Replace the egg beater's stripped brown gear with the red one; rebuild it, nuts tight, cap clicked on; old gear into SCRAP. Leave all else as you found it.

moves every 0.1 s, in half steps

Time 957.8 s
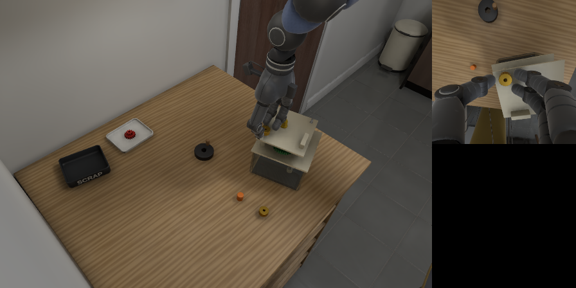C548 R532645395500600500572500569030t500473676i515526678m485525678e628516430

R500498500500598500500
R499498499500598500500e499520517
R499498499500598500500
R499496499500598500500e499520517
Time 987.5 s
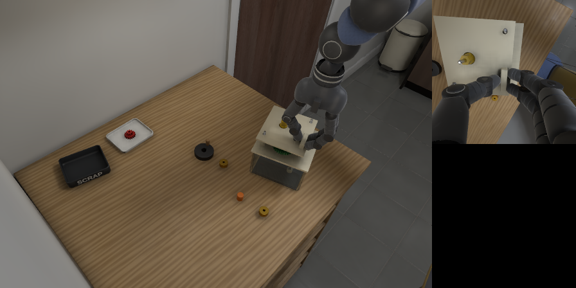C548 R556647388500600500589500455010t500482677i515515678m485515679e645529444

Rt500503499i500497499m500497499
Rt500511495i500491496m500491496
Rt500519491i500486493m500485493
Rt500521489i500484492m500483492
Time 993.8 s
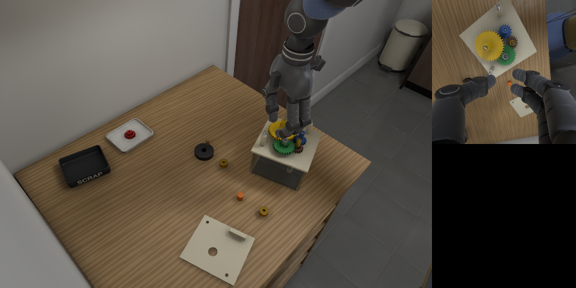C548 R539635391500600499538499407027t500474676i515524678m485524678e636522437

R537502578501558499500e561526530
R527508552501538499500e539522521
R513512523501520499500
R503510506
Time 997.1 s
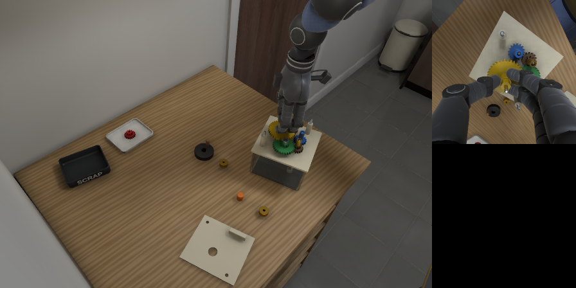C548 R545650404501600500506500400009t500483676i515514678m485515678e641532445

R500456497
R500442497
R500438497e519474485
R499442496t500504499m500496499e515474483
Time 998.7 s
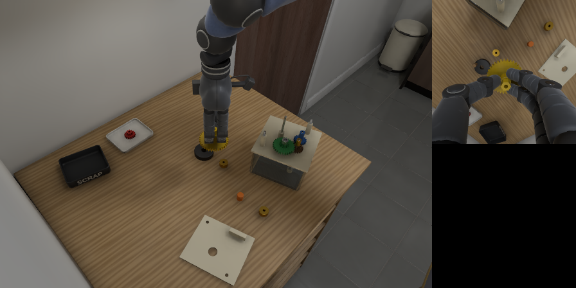C548 R497647389502600500506500400008t500483676i515513678m485515678e595530426

R451582480e439556497
R462590486e448560503
R475596491e456564509
R485592492e464562512
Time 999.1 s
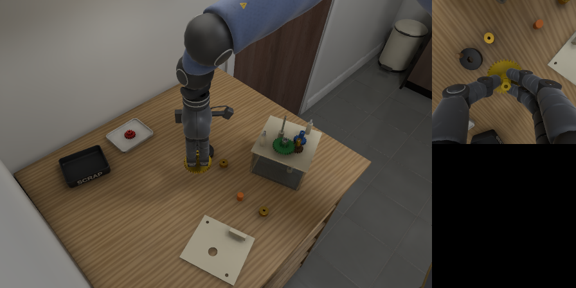C548 R488667386501600500505500400008t500483676i515513678m485515678e583542425

R493574496e476552512
R499552499e487534510
R501532499e491526508
R503518497e496520507
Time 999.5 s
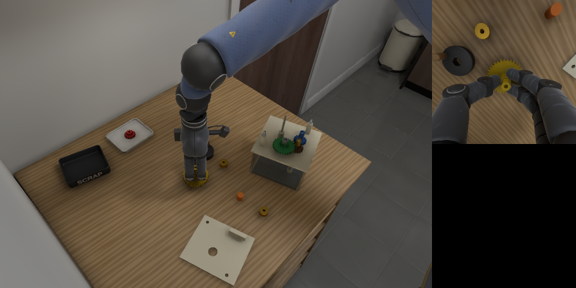C548 R487680385501600500505500400008t500483676i515513678m485515678e579549426

R502510496e496514504
hold
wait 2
Rt500503499i500498499m500498499
Rt500499500i500499500m500499500
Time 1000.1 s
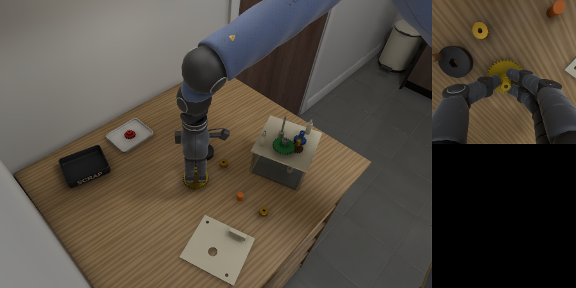C548 R487682385500600500505500400008t500483676i515513678m485515678e579550426

Rt500498500i500502500m500502500
Rt500497500i500503500m500503500
Rt500497500i500504500m500504500
Rt500493500i500510500m500508500
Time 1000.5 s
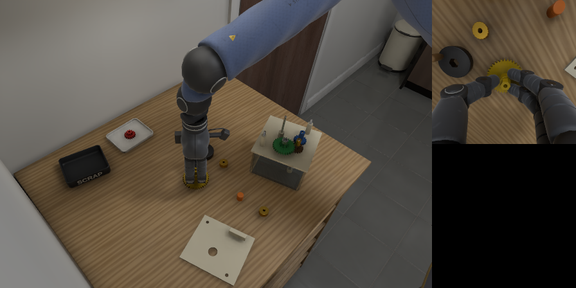C548 R487682385500600500505500400014t500480676i515516678m485517678e579550426

Rt500485500i500518500m500516500
Rt500478500i500522500m500522500
Rt500483500i500519500m500518500
hold
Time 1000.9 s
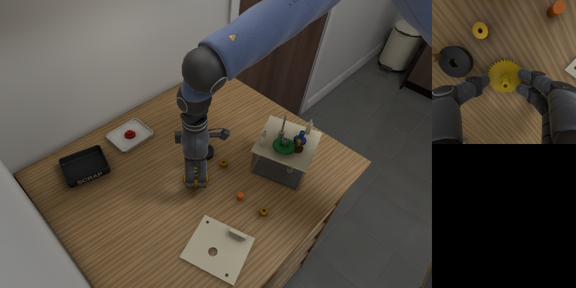C548 R487682385500600500505500400054t500460677i515536678m485537678e579550426

hold
hold
R500490497
R500478497
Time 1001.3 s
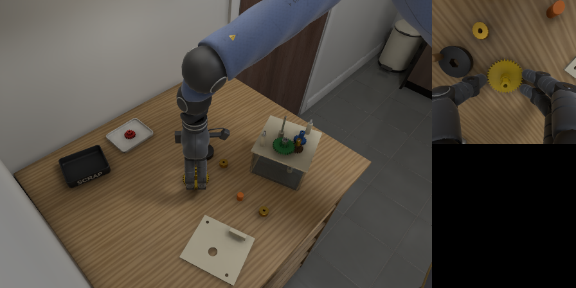C548 R487681385500600500505500400062t500457676i515542678m485541678e579550426

R501462499
R501446499500502500500
R504426499500506500500e517464492
R510410496500510500500e524454491
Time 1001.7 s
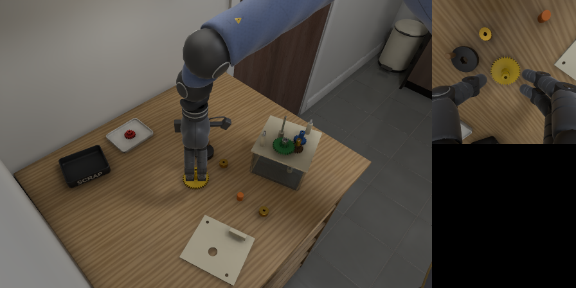C548 R487670386500600500503500400062t500457676i515542678m485541678e583544426

R520406498500514500500e534454495
R532408502501518499500e542456501
R547414503499520499500e551462510
R561422503499522499500e560464517
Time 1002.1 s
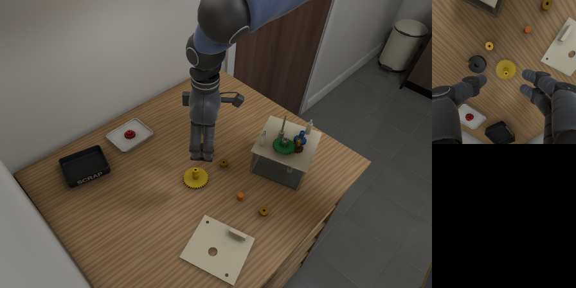C548 R494650386500600500490500400062t500457676i515542678m485541678e593533426

R575434507500524497500
R588446505500524497500e580460515
R597458507500526500500e593454511
R604466509500526500500e598470523
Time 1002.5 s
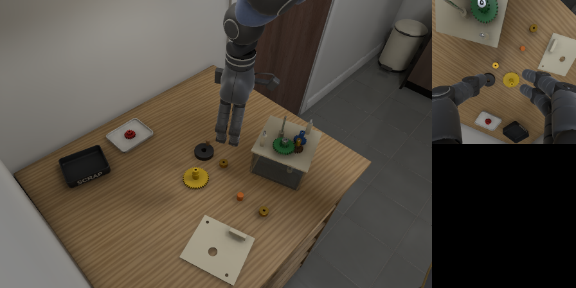C548 R510639388500600500474500403062t500457676i515542678m485541678e612524430

R611476510500524497500e595492534
R613486512499524496500e596504538
R604496509497520497500e591510535
R589502507499516499500e578512528
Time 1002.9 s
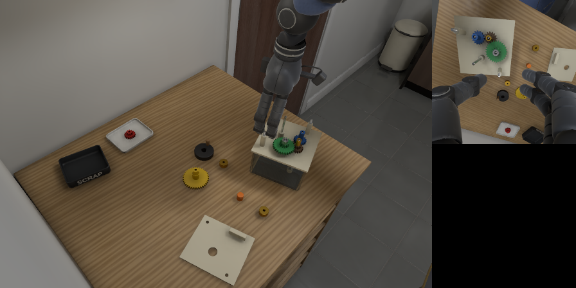C548 R534635391499600500457500410062t500457676i515542678m485541678e634523437

R565508502500510497500
R535512500500506497500
R511512498
R501506499
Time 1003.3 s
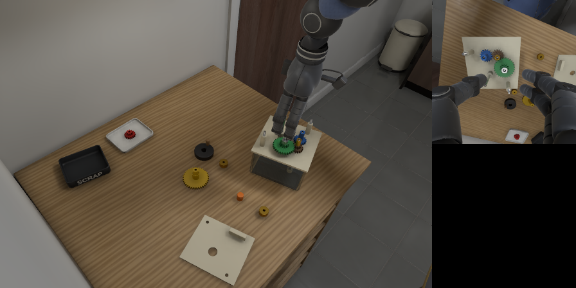C548 R546637392500600499451499413062t500457676i515542678m485541678e641525440

hold
hold
hold
R502508496
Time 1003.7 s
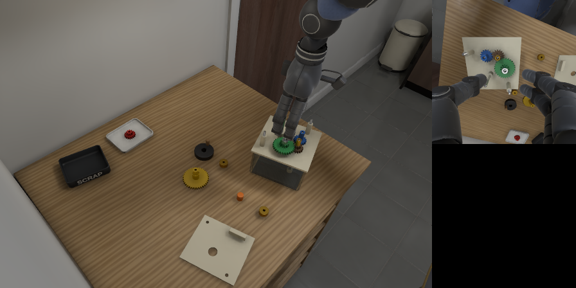C548 R546637392500600499451500413062t500457676i515542678m485541678e641525440

R502520496
R502534496500502500500
R502544496
R500548497e485526514
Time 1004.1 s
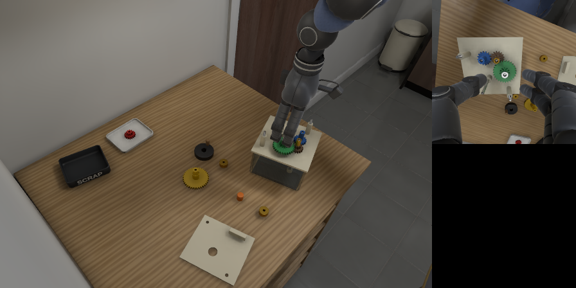C548 R546645392500600499450500413062t500457676i515542678m485541678e638529443

R500546497e487524512
R500542497e488526514
R500536497
R500528497
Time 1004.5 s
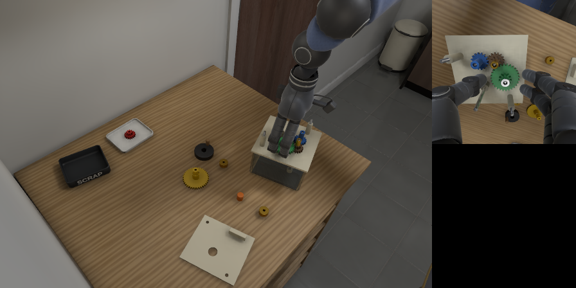C548 R546655392501600499450500413062t500457676i515542678m485541678e635533445

R500518497
hold
R502500496
hold
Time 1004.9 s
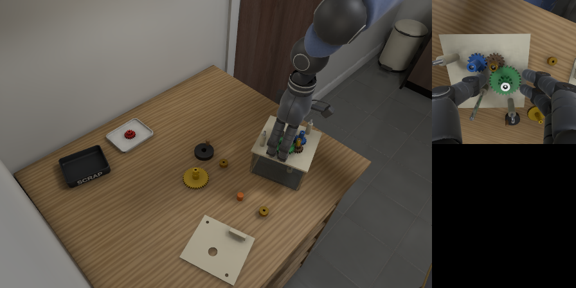C548 R546657392500600499450500413062t500457676i515542678m485541678e634535445

hold
Rt500504500i500496500m500496500
Rt500505500i500495500m500495500
Ri500495500
Rt500505500i500495500m500495500
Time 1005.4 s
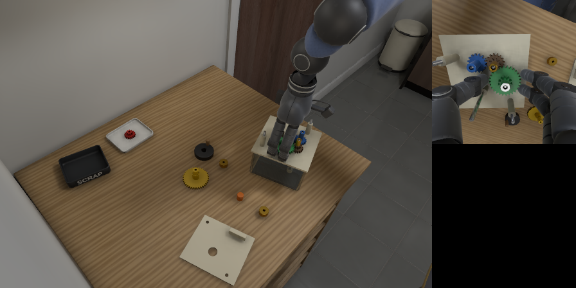C548 R546658392500600499450500413054t500461677i515538678m485537678e634535445

Rt500505500i500495500m500495500
Rt500505500i500495500m500495500
Rt500499500i500495500m500499500
Rt500501500i500499500
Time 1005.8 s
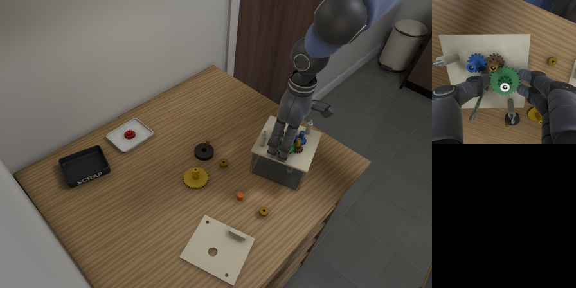C548 R546658392500600499450500413048t500464677i515534678m485535678e634535445

Rt500504499i500497499m500497499
Rt500509498i500496499m500494499
R500496497t500509498i500494499m500493499
R500486497i500494499
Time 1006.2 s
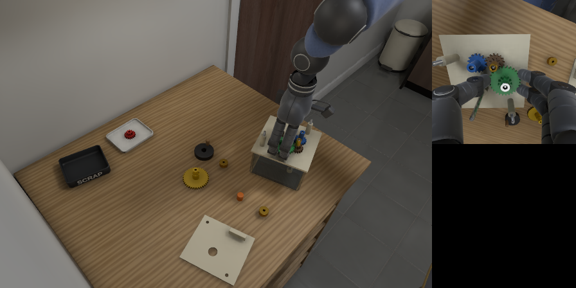C548 R546657392500600499450500413046t500465676i515533678m485534678e634535445

R500474497t500508498
R502460496
R497452491e513476488
R490464471500506500500e489478483
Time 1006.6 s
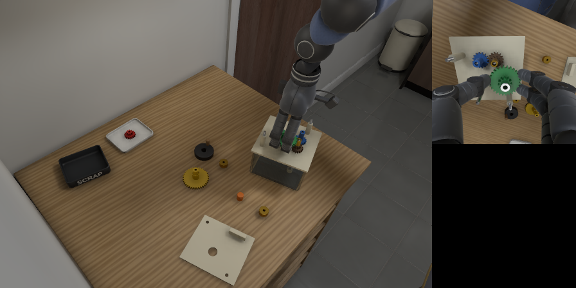C548 R546649391500600499449499414046t500466676i515533678m485534678e636531444

R480480447501512499500e464484482
R470494421501520499500e437490477
R462502401500526500500e420492471
R462518401499528501500e416502472
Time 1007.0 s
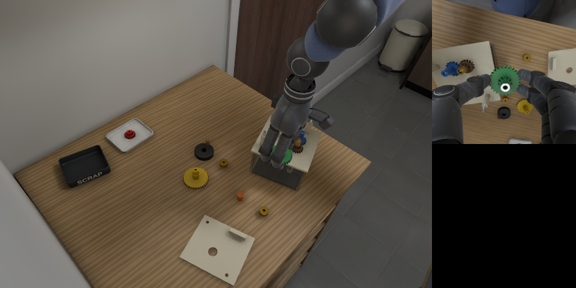C548 R538649373500600500436500423046t500466676i515533678m485534678e623527437

R467536410499530501500
R475560427499532501500
R480578444499532501500
R487594463497530500500e431560502
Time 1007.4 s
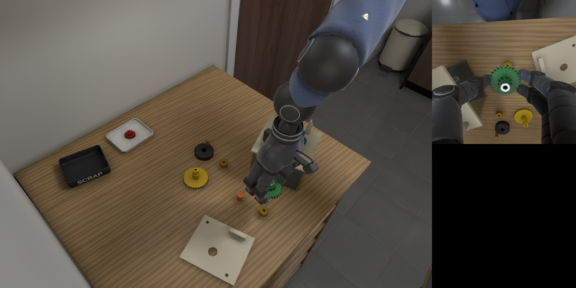C548 R533664359501600500420500441046t500466676i515533678m485534678e603533433

R492596477499524501500
R496576487499516501500
R500552494500510500500
R502532496
